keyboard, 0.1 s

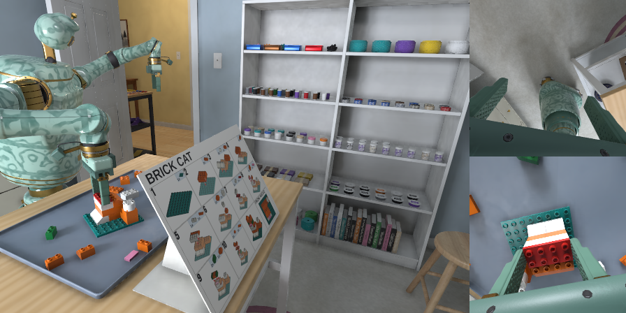R -363 382 718, -1 100 -2, -66 1 76, 63. L -417 187 1586, -1 100 0, 42 0 -91, 110. Base. Camera 462, 1 34 94, 100 -2 0

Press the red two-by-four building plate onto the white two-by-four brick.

R> r3 x10
